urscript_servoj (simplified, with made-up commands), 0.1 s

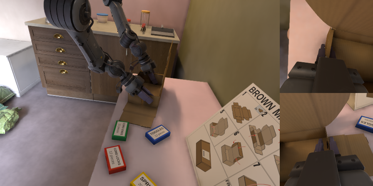R joints -5 17 -85 64 65 -20 47, 256 -117 47, 82 -2 -57, -3 -100 -1, 24. L joints -22 11 -42 82 31 -26 17, 261 107 30, 56 -2 -83, -5 -100 0, 13. Torso joints 698. Base. Camera 281 -773 474, -10 85 -52, 98 17 10
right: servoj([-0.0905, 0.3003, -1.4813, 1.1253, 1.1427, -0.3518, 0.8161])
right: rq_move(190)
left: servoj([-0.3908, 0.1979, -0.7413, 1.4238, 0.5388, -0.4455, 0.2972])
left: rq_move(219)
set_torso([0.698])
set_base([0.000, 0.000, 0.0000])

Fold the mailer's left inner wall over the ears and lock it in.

right: servoj([-0.0723, 0.4455, -1.5244, 1.4190, 1.1338, -0.4960, 0.7340])
left: servoj([-0.3930, 0.1940, -0.7374, 1.4214, 0.5411, -0.4401, 0.3055])
left: rq_move(255)
set_base([0.000, 0.000, 0.0004])
